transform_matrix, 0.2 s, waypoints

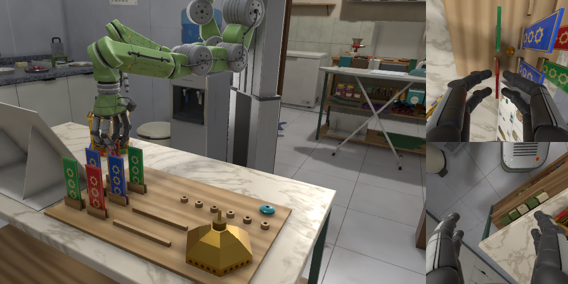R 451 -284 1001, 0 0 -100, 0 100 0, 126, tips 18 -74 147, 18 74 147, -18 74 147, -18 -74 147. L 591 362 965, 0 0 -100, 81 59 0, 18, tips 18 17 147, 18 -17 147, -18 -17 146, -18 17 147. Base. Camera 716 1288 1315, -41 -84 -35, -90 43 3
right matrix: -1.000 0.000 -0.002 0.451 0.000 1.000 0.000 -0.284 0.002 0.000 -1.000 1.001; gripper: 0.126; thumb: 0.018 -0.074 0.147; index: 0.018 0.074 0.147; middle: -0.018 0.074 0.147; ring: -0.018 -0.074 0.147
left matrix: -0.588 0.809 0.000 0.591 0.809 0.588 -0.002 0.362 -0.002 -0.001 -1.000 0.965; gripper: 0.018; thumb: 0.018 0.017 0.147; index: 0.018 -0.017 0.147; middle: -0.018 -0.017 0.146; ring: -0.018 0.017 0.147
base: 0.000 0.000 0.000

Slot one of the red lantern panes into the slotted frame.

right matrix: -1.000 0.000 -0.001 0.451 0.000 1.000 0.000 -0.284 0.001 0.000 -1.000 1.001
left matrix: -0.589 0.808 0.001 0.592 0.808 0.589 -0.001 0.361 -0.002 0.000 -1.000 0.965; gripper: 0.013; thumb: 0.018 0.013 0.147; index: 0.018 -0.014 0.147; middle: -0.018 -0.014 0.147; ring: -0.018 0.014 0.147
